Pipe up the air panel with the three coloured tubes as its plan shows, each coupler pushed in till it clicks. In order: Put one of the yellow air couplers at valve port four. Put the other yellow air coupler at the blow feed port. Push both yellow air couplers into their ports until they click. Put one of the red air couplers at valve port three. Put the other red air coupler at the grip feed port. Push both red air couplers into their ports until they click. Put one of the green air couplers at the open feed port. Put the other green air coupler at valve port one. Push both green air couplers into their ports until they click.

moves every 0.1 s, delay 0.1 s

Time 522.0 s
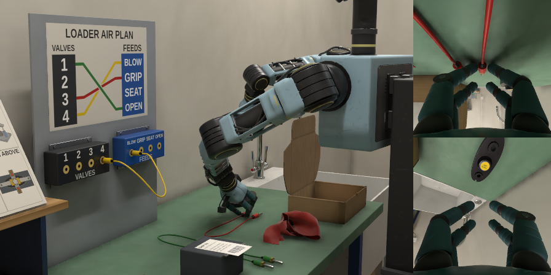C509 R533575770494582557401500490023t518481631i519519631m481519631r481481631e609518761 L528635734541571558418500557014t518516631i519486631m481485631r481514631e507563633

L500508499t500498500i500502500m500505500r500494500
Lt501500500i500499500m500505500r500494500
Lm500505500r500495500
Lm500505500
Lt500491497i500513495m500513493r500487493
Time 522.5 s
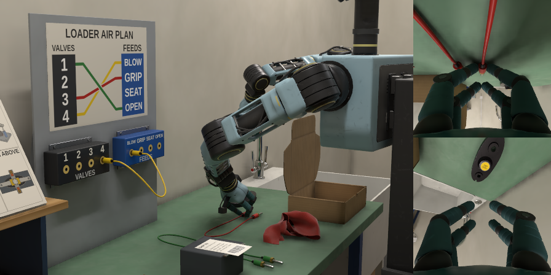C509 R534575770494582557401500490023t518481631i519519631m481519631r481481631e609518761 L529635734541571558418501557011t518514631i519487630m481492631r481506632e508563633

Lt501483492i500526487m500525484r500474483
Lt501476487i500535478m500533475r500466474
Lm500532476
hold
hold
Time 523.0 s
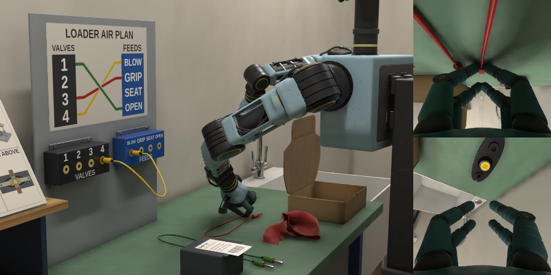C509 R534575770494582557401500490023t518481631i519519631m481519631r481481631e609518761 L529635734541571558418501557007t518510629i519488629m481495630r481504631e508563633

L499490499e493490499
L498472498e484478495
L495451498501498500500e476466491
R501498498 L491438495501495500500e474459487
L486433493500490500500e474450483
L481433491500484500500e477445484
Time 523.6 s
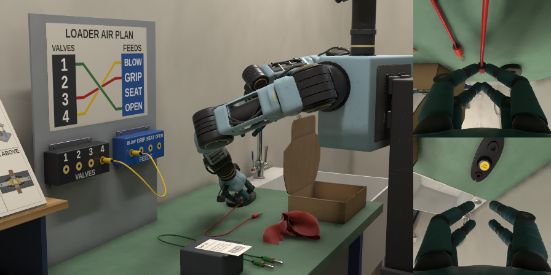C509 R533575771494582557401500490023t518481631i519519631m481519631r481481631e609518761 L527623734539571559416500555006t519511629i519488630m481495630r481504631e501554631

L474436490500480500500e481441483
L470440488500477499500e485440480
L467448485500478499500e490447480
L467456482500480500500
L471467480500485500500
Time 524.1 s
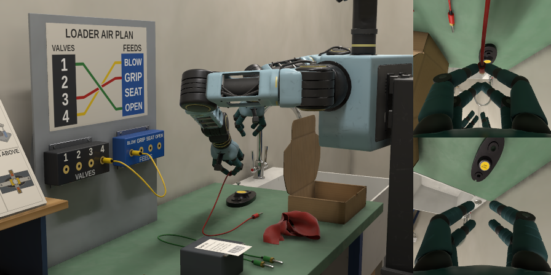C509 R533575770494582557401500490023t518481631i519519631m481519631r481481631e609518761 L516598731522571567405500531006t519511629i519488630m481495630r481504631e493530623

L478478480500490500500
L487489485500494500500
L494495492
Lt499484492i501527485m500525483r500474482
Lt499490496i501519492m500517490r500482489
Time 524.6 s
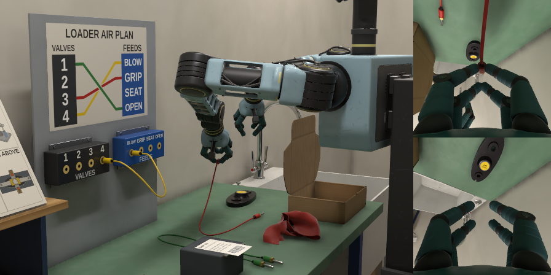C509 R533575770494582557401500490023t518481631i519519631m481519631r481481631e609518761 L506589724511570570401500516006t519511629i519488630m481495630r481504631e491522615

Lt500492497i501516493m500514492r500485491
Li501517493
Li501517493
hold
hold
